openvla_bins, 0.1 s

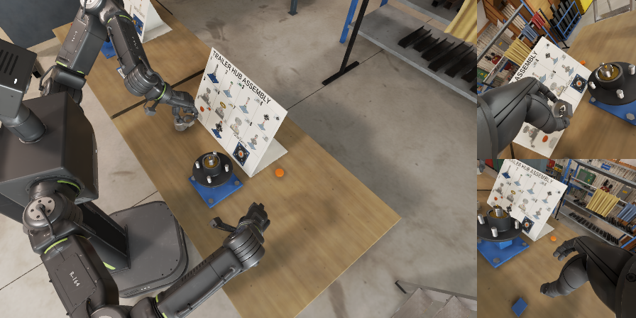R 21 169 787, -24 33 91, 62 -67 40, 55, tips 13 6 105, 20 73 105, 6 73 105, -8 34 55, -18 33 50. L -167 -133 925, 3 53 85, -98 20 -9, 19, tips 14 -17 104, 13 -60 105, 5 -38 53, -9 -36 47, -18 -35 43. Base. Camera 936, -3 -54 -84

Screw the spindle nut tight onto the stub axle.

128 128 128 128 128 128 172 128 128 128 128 128 128 128 128 128 128 128 128 128 128 128 138 141 120 128 131 133 12 128 128 128 128 128 128 128 128 128 128 128 128 128 128 128 128 128 128
